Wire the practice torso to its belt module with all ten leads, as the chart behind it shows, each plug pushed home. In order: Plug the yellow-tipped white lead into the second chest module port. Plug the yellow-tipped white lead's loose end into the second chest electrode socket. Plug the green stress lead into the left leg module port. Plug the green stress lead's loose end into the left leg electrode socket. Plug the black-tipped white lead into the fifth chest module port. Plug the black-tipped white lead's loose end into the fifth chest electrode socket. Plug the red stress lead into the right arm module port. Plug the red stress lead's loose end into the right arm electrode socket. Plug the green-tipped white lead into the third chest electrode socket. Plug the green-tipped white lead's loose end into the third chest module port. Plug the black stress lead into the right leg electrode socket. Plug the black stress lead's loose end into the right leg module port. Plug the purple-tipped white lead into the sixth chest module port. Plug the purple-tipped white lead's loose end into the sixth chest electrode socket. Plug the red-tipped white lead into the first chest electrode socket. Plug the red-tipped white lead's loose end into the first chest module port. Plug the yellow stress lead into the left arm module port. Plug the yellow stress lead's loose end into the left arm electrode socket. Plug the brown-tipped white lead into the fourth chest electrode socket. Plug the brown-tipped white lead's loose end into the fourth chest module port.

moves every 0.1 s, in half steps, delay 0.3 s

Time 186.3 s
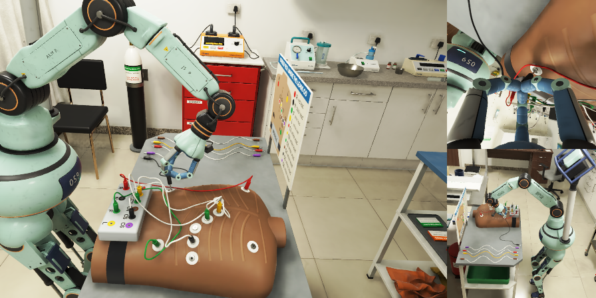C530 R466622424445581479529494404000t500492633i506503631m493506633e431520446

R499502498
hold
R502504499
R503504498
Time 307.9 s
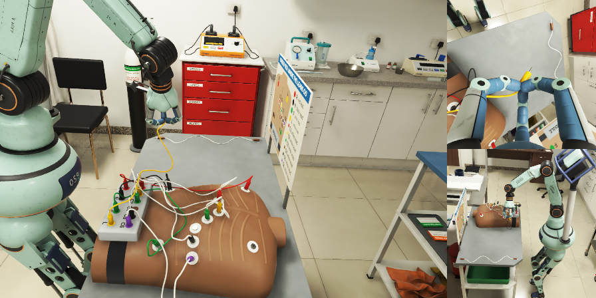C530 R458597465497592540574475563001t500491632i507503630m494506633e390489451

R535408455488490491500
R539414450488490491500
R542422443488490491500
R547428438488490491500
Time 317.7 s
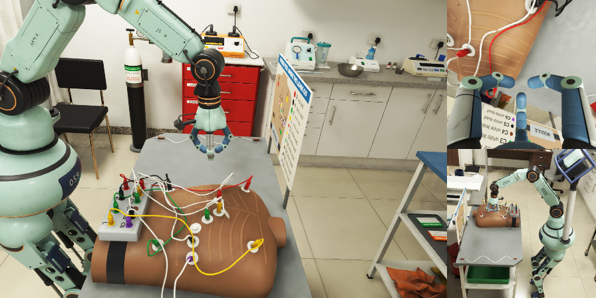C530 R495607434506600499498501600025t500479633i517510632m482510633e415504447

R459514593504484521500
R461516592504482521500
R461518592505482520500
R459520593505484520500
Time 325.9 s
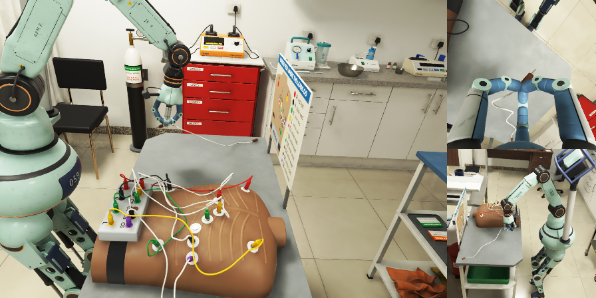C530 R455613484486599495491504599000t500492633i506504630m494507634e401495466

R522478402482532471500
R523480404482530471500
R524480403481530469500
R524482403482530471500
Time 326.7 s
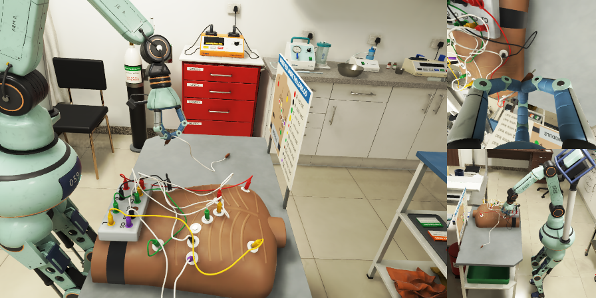C530 R465603441520593470540520589000t500492633i507504630m494507634e387488456

R528488400484526474500
R528490400485524476500
R529490402486522478500
R528492400487520480500
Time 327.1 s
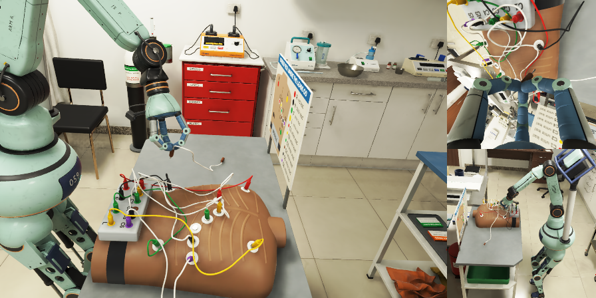C530 R471599418530584455562519576000t500492633i507504630m494507634e388488453

R528496400487518480500
R529502402489516483500
R532510407492514486500
R531528424
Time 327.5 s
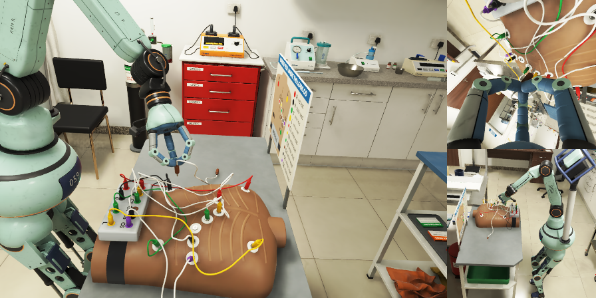C530 R476597396534575443576514563000t500492633i507504630m494507634e393491448

R527544445496502498500
R522552475
R516552495
R512542504i494497496m510491491
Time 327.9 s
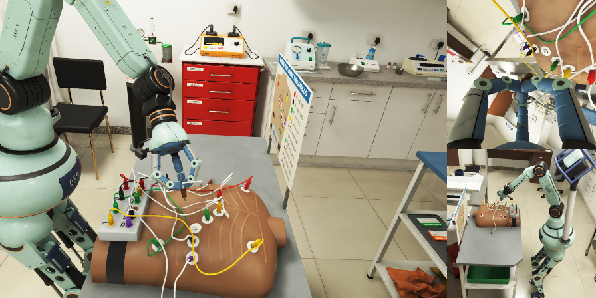C530 R482599377534568436583510555000t500492633i507504630m494507634e402496441

R509532506t500507495i496498497m508492492
R505518504
hold
hold
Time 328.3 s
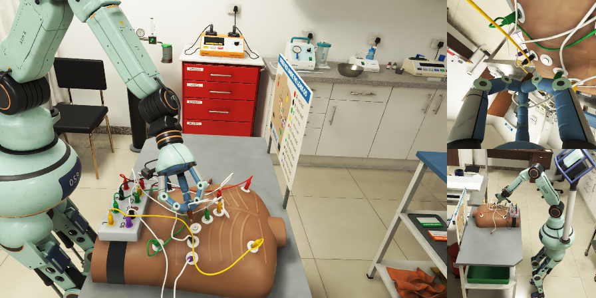C530 R486609373534568435583510555000t500492633i507504630m494507634e411502437

hold
hold
hold
hold
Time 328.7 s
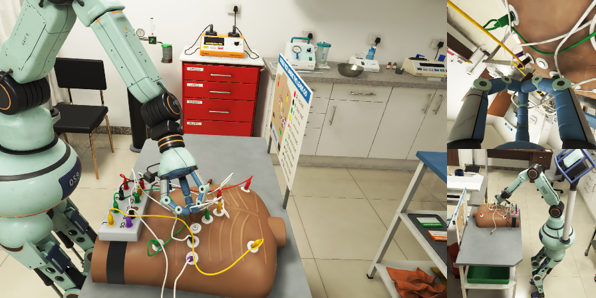C530 R487612374535568435583510555000t500492633i507504630m494507634e412504437

R498502501502500499500
R499506503
R499508503503500498500
R498508504
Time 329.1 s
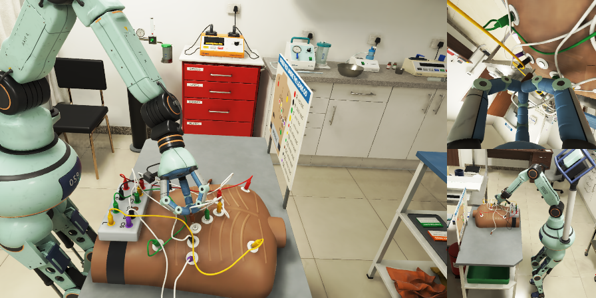C530 R487612374535568435583510555000t500492633i507504630m494507634e412504437

R498508504504500500500
R499508506504498500500
R501506502
R504504500502500499500
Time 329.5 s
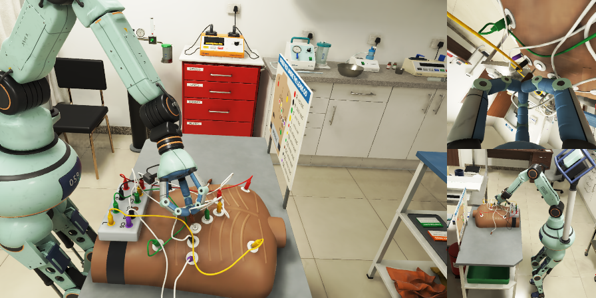C530 R486613375535569436583508555000t500492633i507504630m494507634e412504436

R505504497
R505504497
R505502497
R505502497
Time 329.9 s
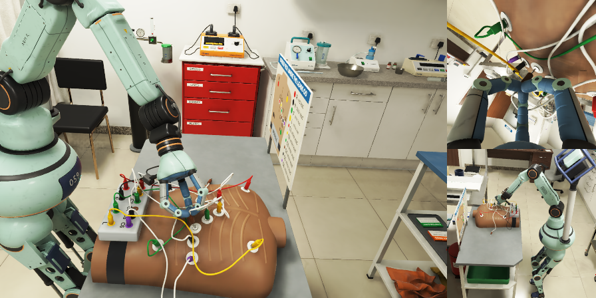C530 R486615375536570438583506555000t500492633i507504630m494507634e413504436

R505502497
R503502498
R502504499
hold
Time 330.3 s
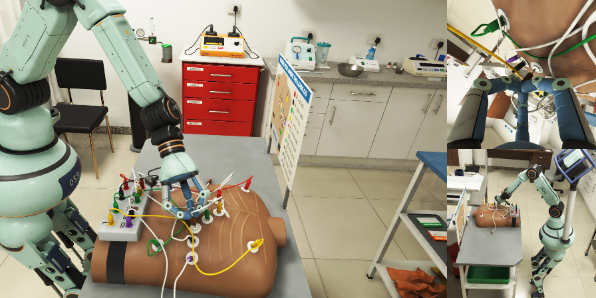C530 R488615374536570438583506555000t500492633i507504630m494507634e414505435

R501504502
R499504503
R498506504
R498506504i494497497m509491492
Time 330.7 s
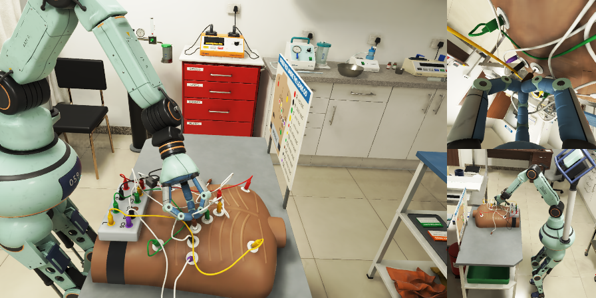C530 R488616374536570438583506555000t500492633i507504630m494507634e414505435

Rt500508495i493496496m510491491
Rt500509494i493496495m511490490
hold
hold
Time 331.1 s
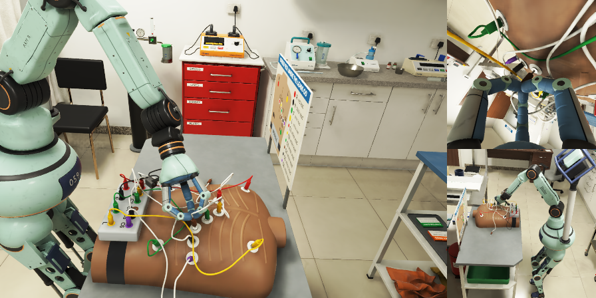C530 R488616375536570438583506555000t500492633i507504630m494507634e414506435

R501508502
R501510502
R503512501
R503512501
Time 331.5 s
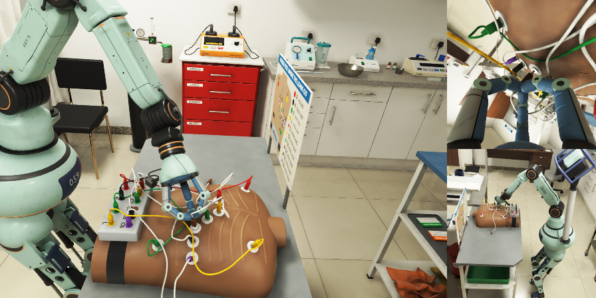C530 R487616375536570438583506555000t500492633i506504630m494507634e414506435

R503514501
R504514502
R504516502
R506518501
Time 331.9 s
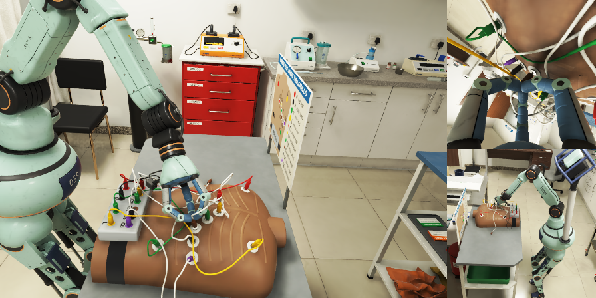C530 R488617375536570438583506555000t500492633i506504630m494507634e415506435

R504512500
hold
hold
R502506499t500508495i494497496m510492491
